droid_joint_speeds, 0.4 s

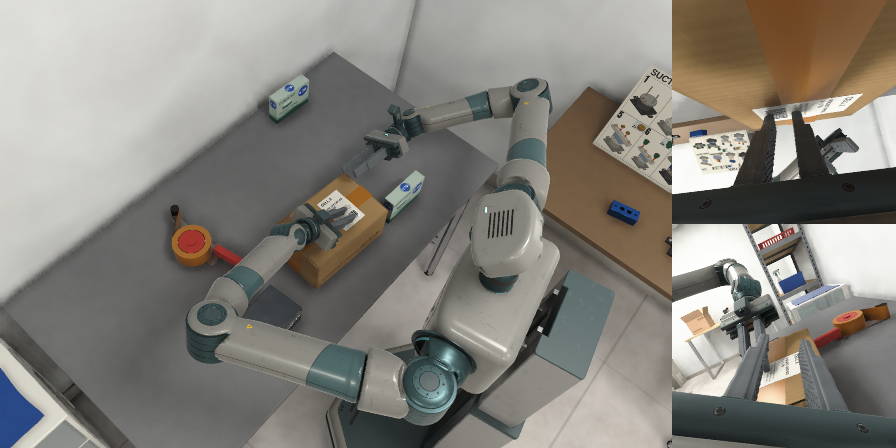R joints 54 79 -86 104 9 53 -94, 505 -293 195, 26 97 0, 81 -21 -54, 37. L joints 88 19 -110 108 122 -17 133, 455 -185 150, -22 -83 -52, 97 -26 0, 21. Torso joints 713. Base. Camera 138 652 1574, 20 -48 -86, -86 -50 8

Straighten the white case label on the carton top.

[0.20, 0.18, 0.08, -0.02, -0.07, 0.16, 0.98, 0.64, 0.00, 0.00, 0.00, 0.00, 0.00, 0.00, 0.00, 0.84, 0.000, 0.000, 0.000, 0.000]
